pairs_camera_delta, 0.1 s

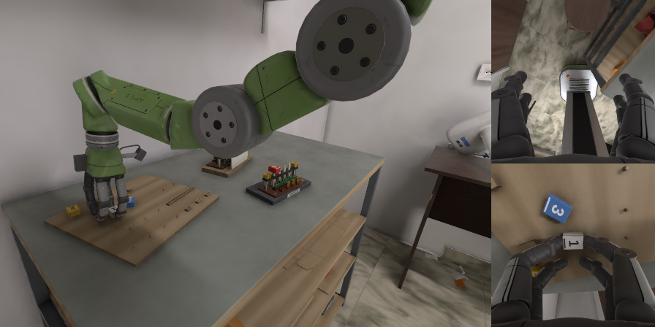R -312 105 583, -12 95 30, 73 29 -62, 25, tips 18 -20 147, 18 21 147, -18 16 146, -18 -16 146. L -264 117 117, -5 93 37, 16 -36 92, 126, tips 18 74 147, 18 -74 147, -18 -74 147, -18 74 147. Base. Camera 357, 6 -93 -37

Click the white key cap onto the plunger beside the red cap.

R: position x=+0 y=-1 z=+0 grip=-18 thumb thumb_x=+0 thumb_y=+29 thumb_z=-15 index index_x=+0 index_y=-40 index_z=-24 middle middle_x=+0 middle_y=-36 middle_z=-22 ring ring_x=+0 ring_y=+36 ring_z=-22 | L: position x=+0 y=+0 z=+0 rotation rx=+0.0 ry=+0.0 rz=+0.0 | base forward=+0 left=+0 turn_left=+0.0
